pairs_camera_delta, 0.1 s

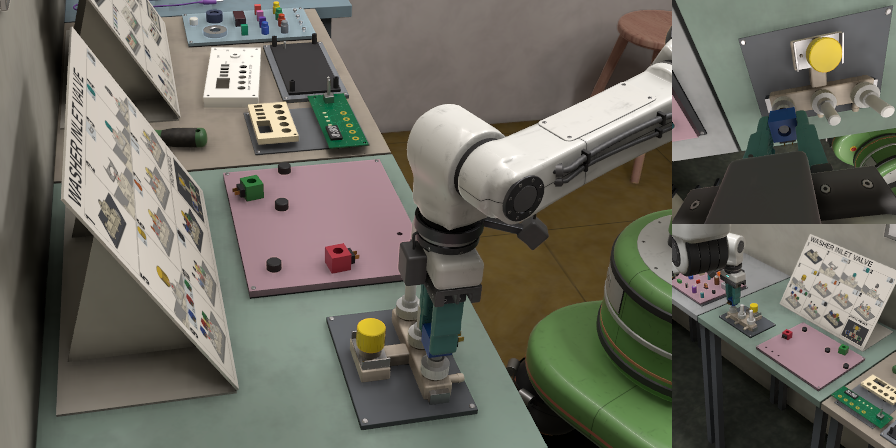R 111 117 1038, -2 84 55, -21 -54 82, 28. Base. Camera 744, 2 -84 -55

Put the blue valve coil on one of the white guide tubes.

position x=+0 y=+4 z=+2 grip=-28 | base forward=+0 left=+0 turn_left=+0.0
